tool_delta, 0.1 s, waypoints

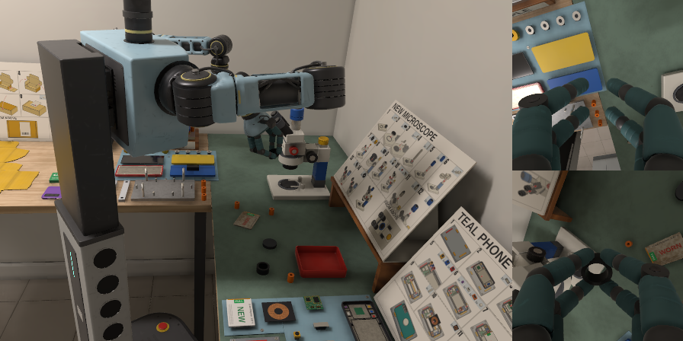R 84 521 1144, 49 87 6, -68 43 -60, 5, tips 19 -11 130, 19 10 130, -19 9 129, -19 -12 130. L -98 502 1432, 0 100 0, 99 0 -13, 18, tips 18 17 131, 19 -17 131, -19 -17 131, -19 17 131. Base. Camera 1530, 3 46 89, 100 -7 0

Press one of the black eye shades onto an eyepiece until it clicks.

R468472466509508458495t499507497i500486494m500490495r500514494 L499500499499500500501i500499500m500500500 B500500500
